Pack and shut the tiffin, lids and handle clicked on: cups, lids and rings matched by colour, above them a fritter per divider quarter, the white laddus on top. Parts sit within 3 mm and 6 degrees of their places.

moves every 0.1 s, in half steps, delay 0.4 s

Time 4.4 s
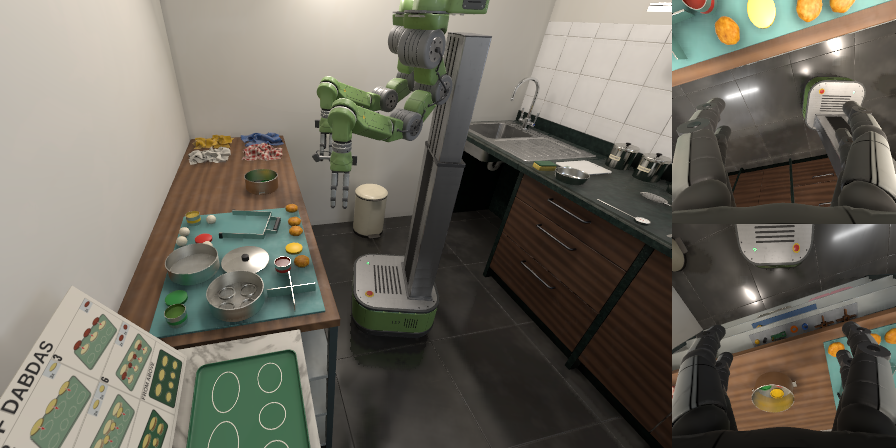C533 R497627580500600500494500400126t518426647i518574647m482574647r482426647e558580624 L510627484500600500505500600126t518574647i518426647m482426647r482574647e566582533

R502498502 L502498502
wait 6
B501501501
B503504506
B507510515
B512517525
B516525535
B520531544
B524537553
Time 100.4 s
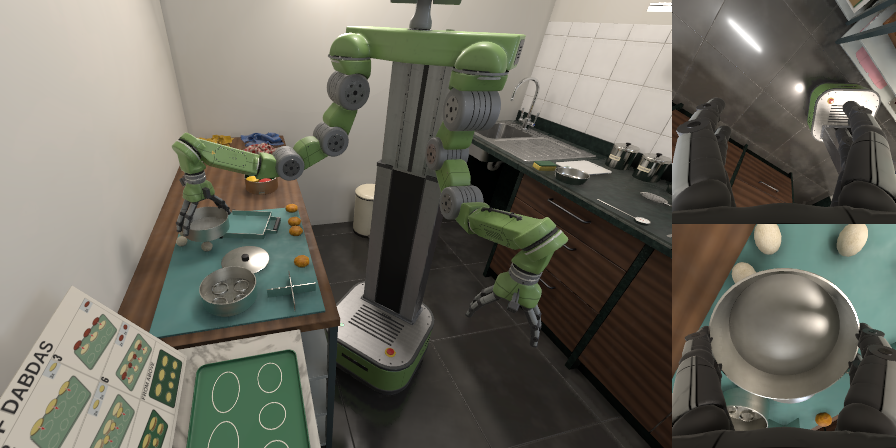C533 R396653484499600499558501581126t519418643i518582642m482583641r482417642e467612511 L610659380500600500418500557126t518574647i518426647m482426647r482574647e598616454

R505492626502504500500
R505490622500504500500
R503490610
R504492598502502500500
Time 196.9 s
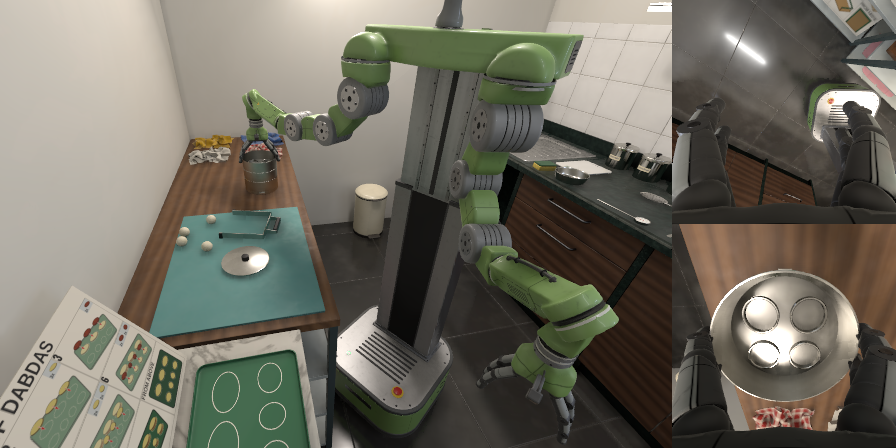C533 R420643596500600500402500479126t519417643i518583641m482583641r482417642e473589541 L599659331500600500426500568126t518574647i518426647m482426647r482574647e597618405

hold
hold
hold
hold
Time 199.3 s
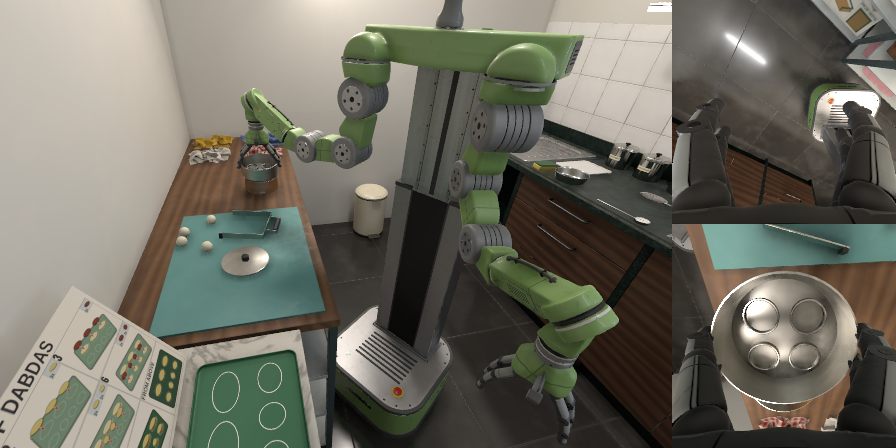C533 R427637559499600501402499479126t519418643i518582642m482583641r482418642e487601516 L599659331500600500426500568126t518574647i518426647m482426647r482574647e597618405

R505498489
R503496494
R503498496
hold
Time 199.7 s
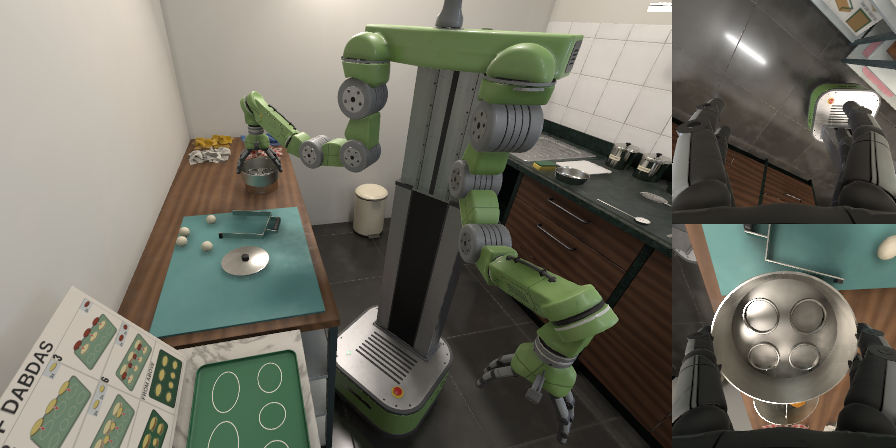C533 R429637551499600500402499479126t519418643i518582642m482583641r482418642e490602512 L599659331500600500426500568126t518574647i518426647m482426647r482574647e597618405

R502498500
hold
R502498500
hold
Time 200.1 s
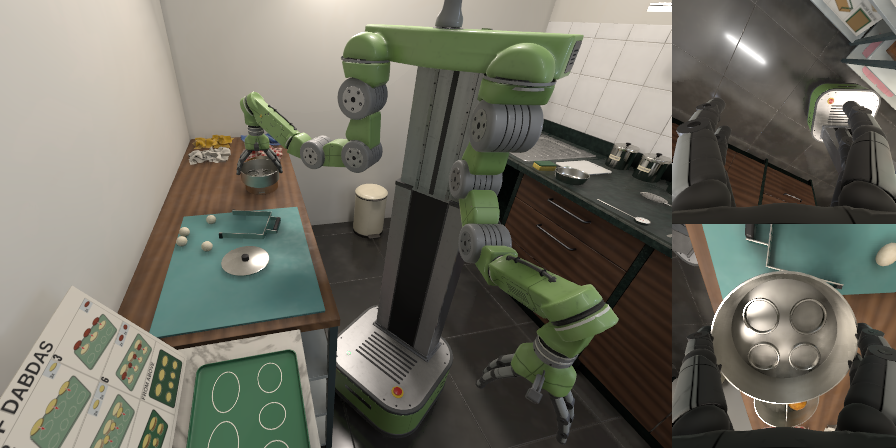C533 R430637549500600500402500479126t519418643i518582642m482583641r482418642e491602511 L599659331500600500426500568126t518574647i518426647m482426647r482574647e597618405

hold
hold
hold
R502498502
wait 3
R504490479
R505484455
R505490427e524484463 Le500502500
R507504408
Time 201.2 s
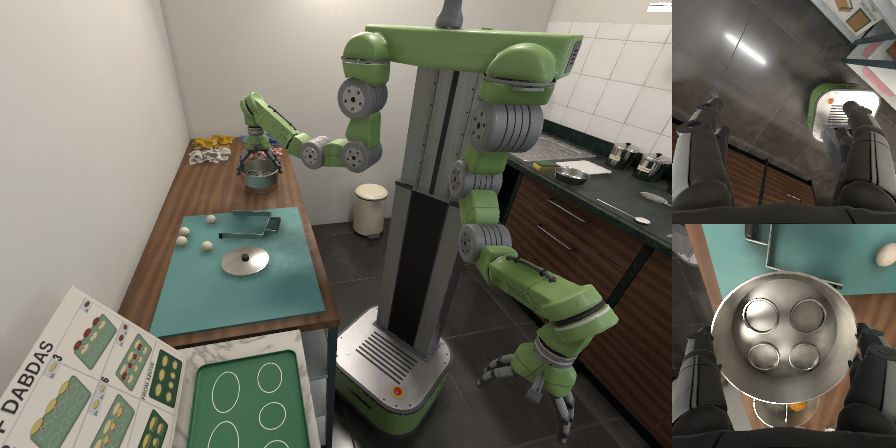C533 R430637549500600500402500479126t519418643i518582642m482583641r482418642e491602511 L599659331500600500426500568126t518574647i518426647m482426647r482574647e597618405

R507514390498500498500
R506520384
R506520380
R506522380496500500500
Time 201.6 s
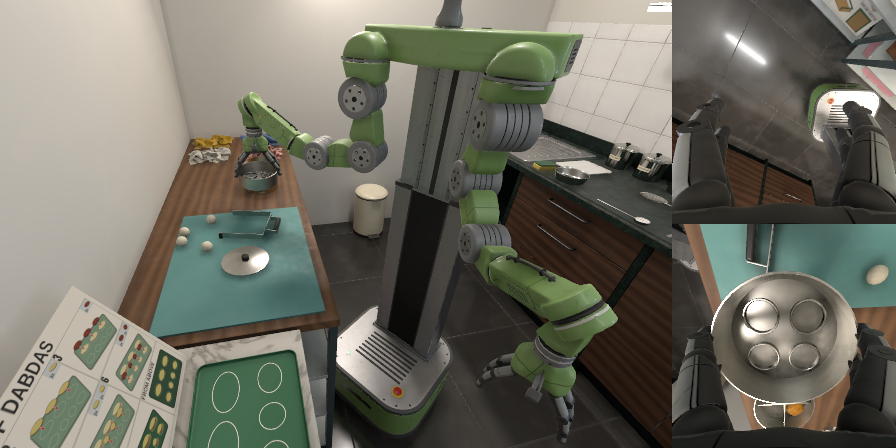C533 R430636536499600500402500479126t519418643i518582642m482583641r482418642e495601504 L599659331500600500426500568126t518574647i518426647m482426647r482574647e597618405

R508522380
R510522382
R512522382496498498500
R512522382
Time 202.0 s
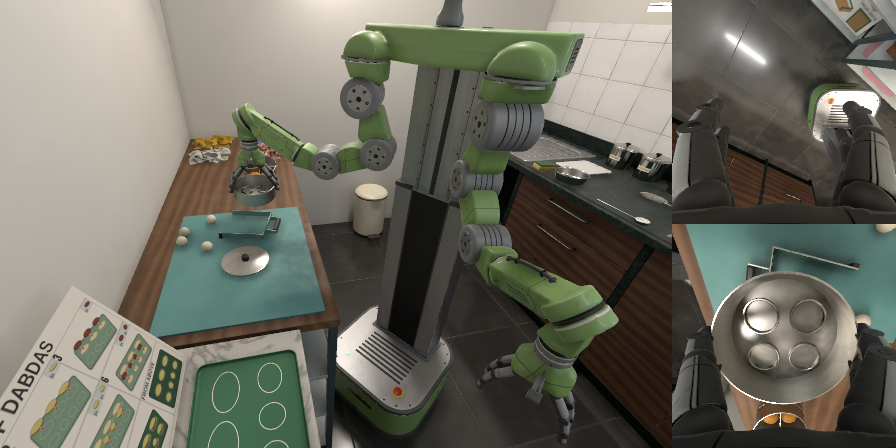C533 R431642507500600499402500479126t519418643i518582642m482583641r482418642e501606495 L599659331500600500426500568126t518574647i518426647m482426647r482574647e597618405

R514522381494500501500
R514520381
R514520381496500498500
R516522381496500498500
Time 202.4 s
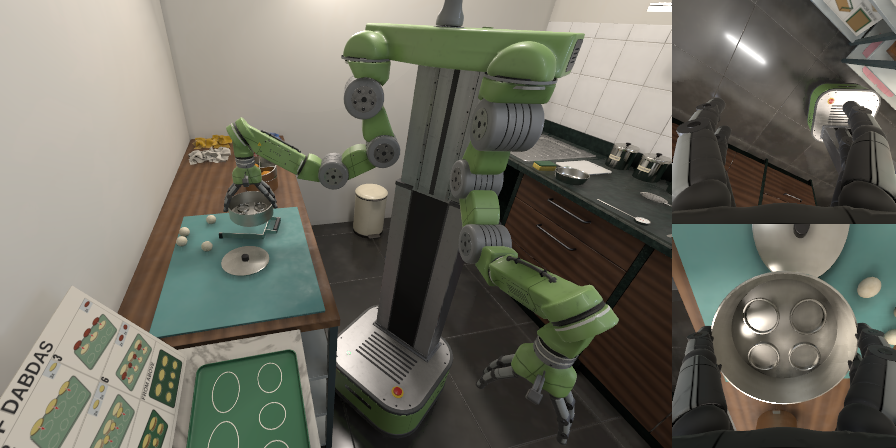C533 R433646485501600498402500478126t519418643i518582642m482583641r482418642e505611489 L599659331500600500426500568126t518574647i518426647m482426647r482574647e597618405

R518522381
R518520381496500500500
R516520383
R516520385496500500500
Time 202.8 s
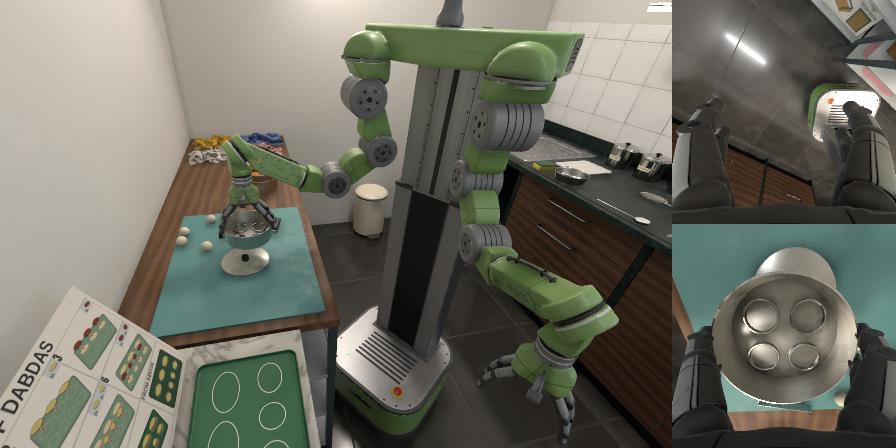C533 R436651460501600496402500479126t519418643i518582642m482583641r482418642e504617484 L599659331500600500426500568126t518574647i518426647m482426647r482574647e597618405

R517518391
R517514403496500500500
R513510424
R509506444496500500500
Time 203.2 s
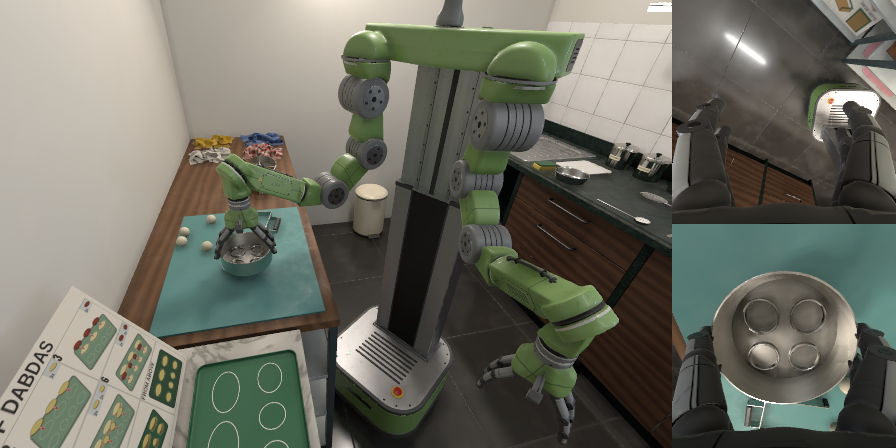C533 R440656435501600495402500479126t519418643i518582642m482583641r482418642e500622476 L599660331500600500426500568126t518574647i518426647m482426647r482574647e597618405

R506504463
R505502475
R502500486
R501498492
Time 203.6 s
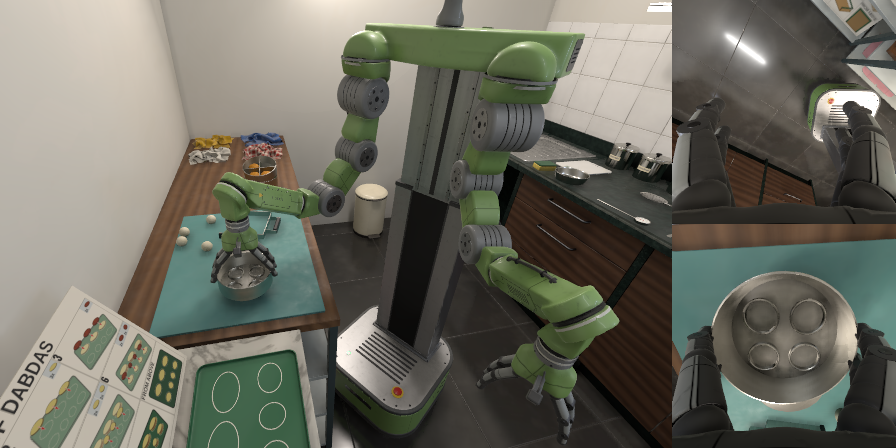C533 R443660416501600494402500479126t519418643i518582642m482583641r482418642e498623468 L599660331500600500426500568126t518574647i518426647m482426647r482574647e597618405

R502498496
R502498498
R502498500498500500500
Re504470503
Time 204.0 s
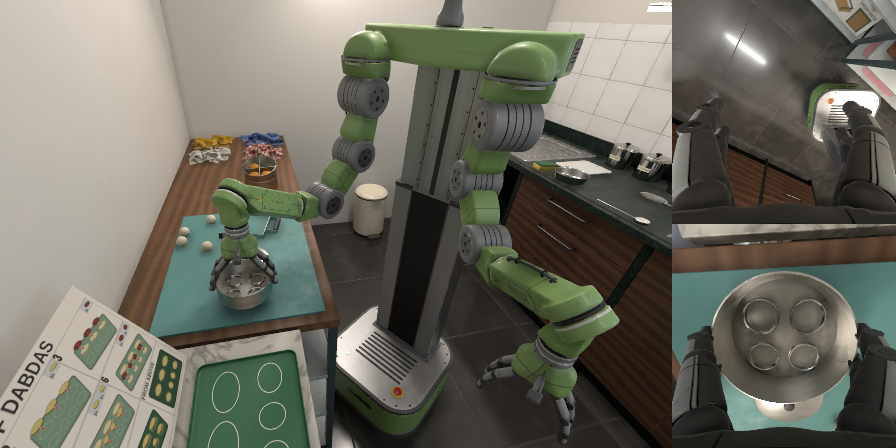C533 R444660413501600494402500479126t519418643i518582642m482583641r482418642e497623466 L599660331500600500426500568126t518574647i518426647m482426647r482574647e597618405

R500496502
hold
R500500502
R500514502
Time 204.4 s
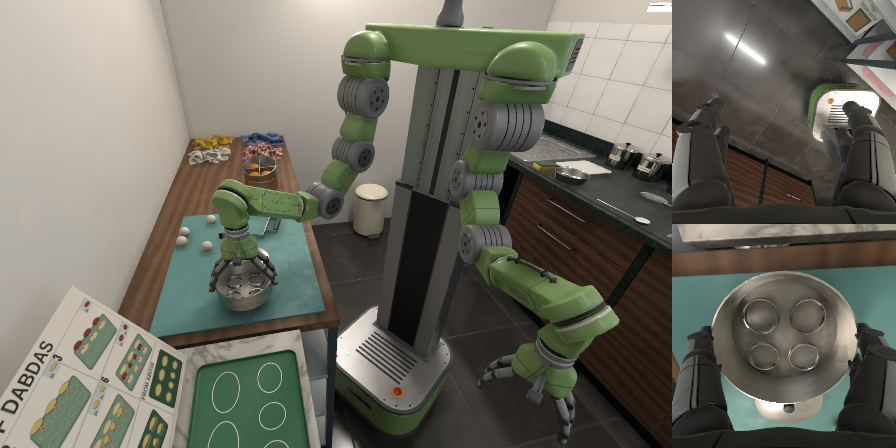C533 R444660413501600493402499479126t519418643i518582642m482583641r482418642e497624466 L599660331500600500426500568126t518574647i518426647m482426647r482574647e597618405

R500528502
R500528502
R500520502
R500514502
R502510502
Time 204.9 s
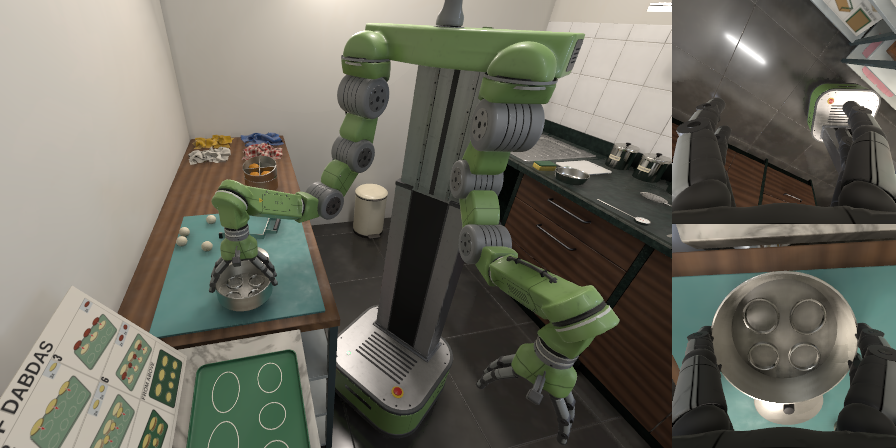C533 R444663413501600493402500479126t519418643i518582642m482583641r482418642e497624467 L599660331500600500426500568126t518574647i518426647m482426647r482574647e597618405

R502504502
hold
R500500504
hold
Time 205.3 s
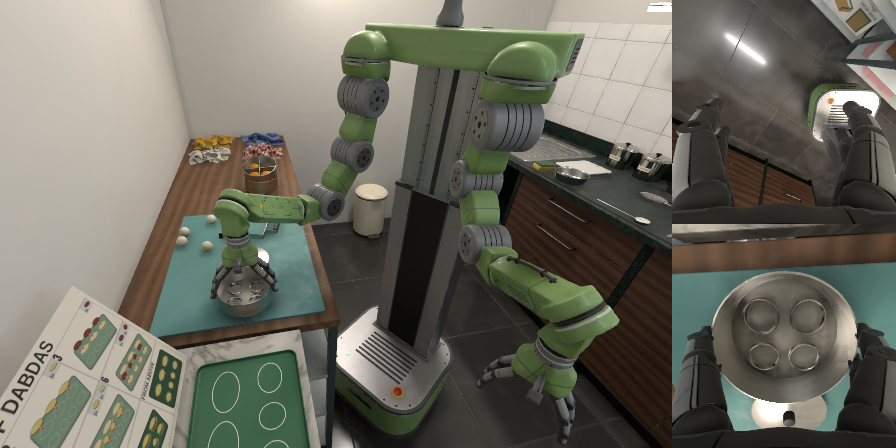C533 R443668413501600493402499479126t519418643i518582642m482583641r482418642e498626467 L599660331500600500426500568126t518574647i518426647m482426647r482574647e597618405

Rt500506503i500490505m500490505r500511505
R502500502t500502501i500497502m500497502r500504502
Rt500499500i500500499m500501500r500499500
Rt500499499i500500499m500500499r500499499
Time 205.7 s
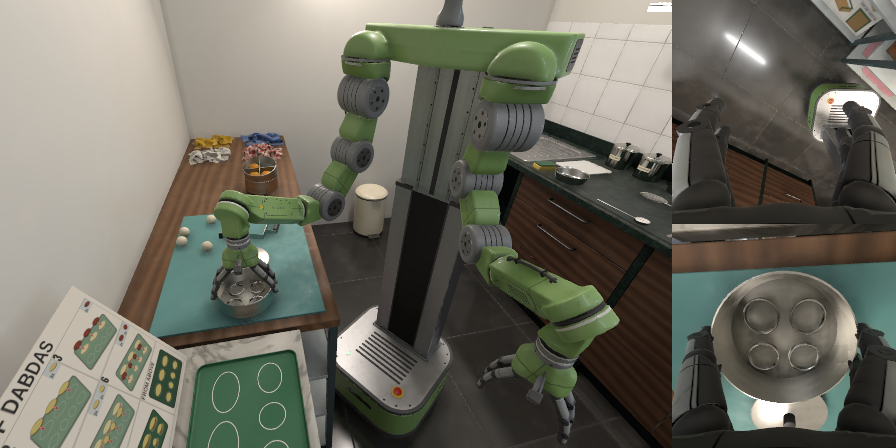C533 R444668413501600493402500479126t519417643i518582642m482583641r482418642e498626467 L599660331500600500426500568126t518574647i518426647m482426647r482574647e597618405

Rt500498499i500501499m500501499r500498499
R500500502t500497498i500502498m500501498r500498498
Rt500494495i500506496m500505496r500495496
Rt500490491i500511493m500510493r500489492
Rt500488489i500516490m500516490r500484490
Rt500489490r500487492
Rm500507495
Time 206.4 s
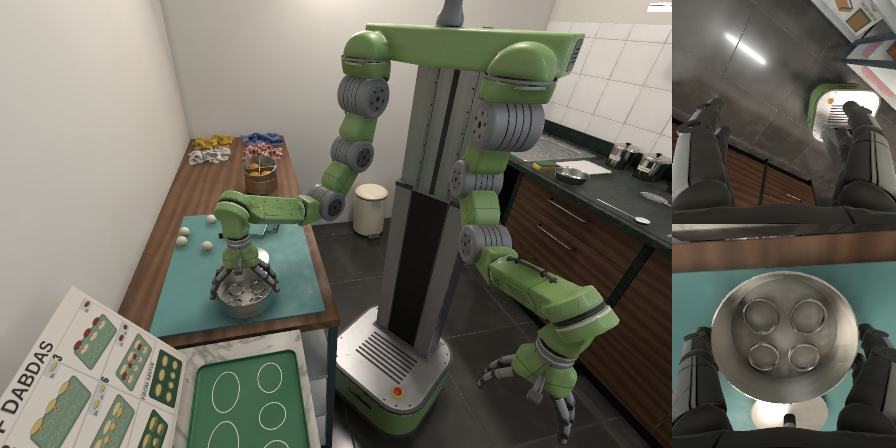C533 R444668413501600493402500479126t519411639i518588638m482588638r482412638e498626467 L599660331500600500426500568126t518574647i518426647m482426647r482574647e597618405

hold
Rt500500499
R500484502
R500460502
